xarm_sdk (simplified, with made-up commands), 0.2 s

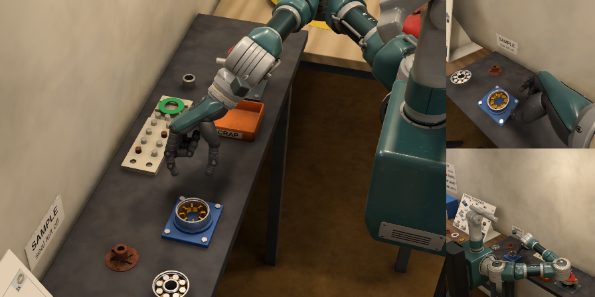R 435 33 82, -14 43 -89, 95 31 -1, 30, tips 15 15 124, 15 78 125, 6 43 74, -10 40 66, -21 39 59. Camera 81 957 1025, 22 -71 -67, -95 -31 1
arm.set_servo_cartesian([434.8, 32.7, 82.1, -179.7, -27.0, 107.9])
arm.set_gripper_position(266)
arm.move_thumb(15.2, 15.5, 124.3)
arm.move_index(15.0, 77.6, 125.1)
arm.move_middle(6.3, 43.5, 74.2)
arm.move_ring(-9.7, 40.3, 65.9)
arm.move_little(-21.5, 39.4, 59.3)

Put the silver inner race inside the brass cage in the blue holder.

arm.set_servo_cartesian([451.7, -17.4, 87.8, -179.1, -26.2, 101.6])
arm.set_gripper_position(241)
arm.move_thumb(15.3, 16.9, 124.3)
arm.move_index(15.3, 75.7, 125.1)
arm.move_middle(6.3, 43.5, 73.2)
arm.move_ring(-10.7, 40.3, 66.0)
arm.move_little(-20.9, 39.5, 58.8)
